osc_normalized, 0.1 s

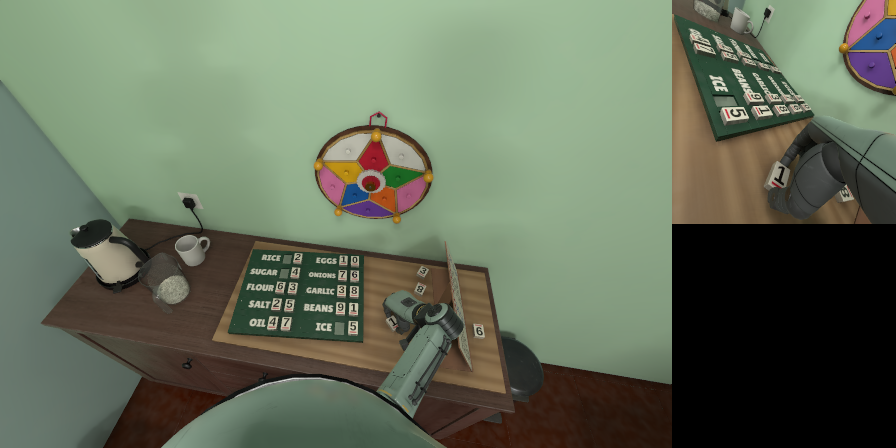R 440 -314 37, 1 0 -100, 98 20 1, 21, tips 19 28 149, 20 83 150, 8 53 86, -13 48 76. Base. Head -16 49. Camera 105 -22 968, 63 -19 -75, -28 -96 0

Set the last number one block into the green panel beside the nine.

[0.000, 0.009, 0.053, -0.007, 0.001, -0.007, 0.90, 0.000, 0.000, 0.000, 0.000, 0.000, 0.000, 0.000, 0.000, -0.007, 0.000, 0.000, 0.000, 0.000, 0.000, 0.000, 0.000, 0.000]
